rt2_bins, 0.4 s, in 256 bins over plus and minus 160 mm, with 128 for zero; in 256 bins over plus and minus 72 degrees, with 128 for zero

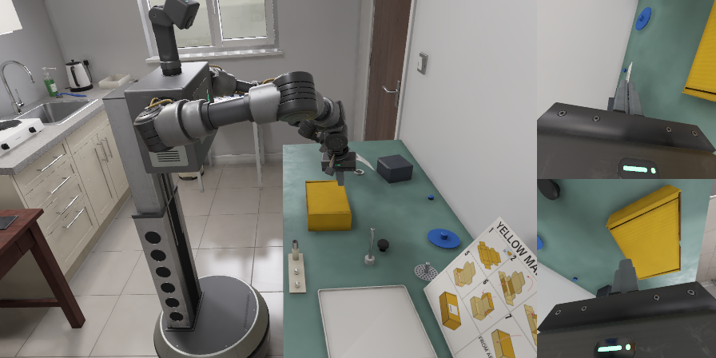R 591 -60 192, 14 26 -96, -97 21 -8, 0. L 664 163 189, 81 -42 -41, -48 -6 -88, 0. Base. Camera 429 -1123 829, -7 86 -50, 100 5 -7

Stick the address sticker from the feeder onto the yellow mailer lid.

0 128 128 128 128 128 128 254 74 77 130 128 131 121 255 128 128 128
